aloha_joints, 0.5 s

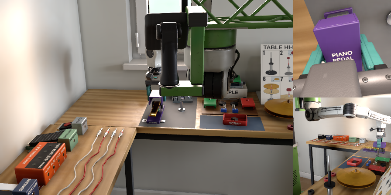R joints 108 96 -108 68 -77 76 -127, 504 -559 66, 0 0 -100, -99 10 0, 62. Torso joints 316. Base. Camera 440 941 633, 7 -93 -35, -100 -6 -4
[1.885, 1.677, -1.890, 1.186, -1.345, 1.322, -2.213, 0.66, 0.316, 0.000, 0.000, 0.000]

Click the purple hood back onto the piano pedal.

[1.880, 1.642, -1.911, 1.177, -1.368, 1.291, -2.211, 0.51, 0.316, 0.000, 0.000, 0.000]
